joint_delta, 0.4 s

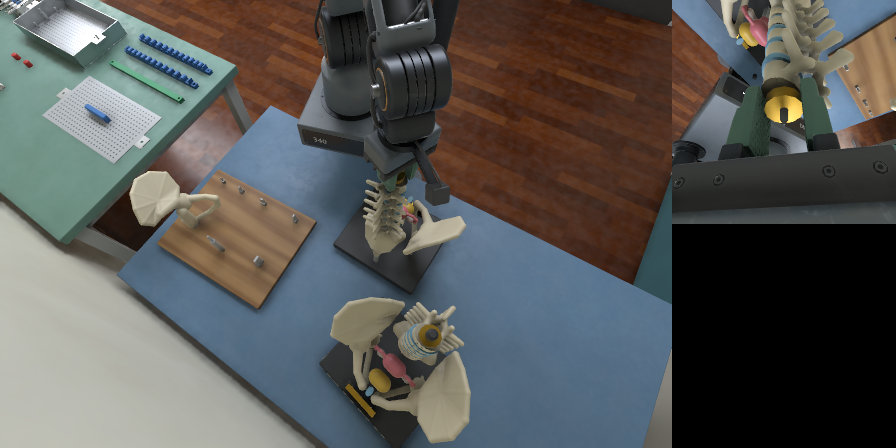R joints -30 -3 122 0 60 160, 348 168 386, 0 0 -100, 78 -63 1, 28. Torso joints 551. Base. Camera 655 202 868, -36 -19 -91, -31 95 -7

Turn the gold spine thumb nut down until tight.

R499499501500500506510 B500500500
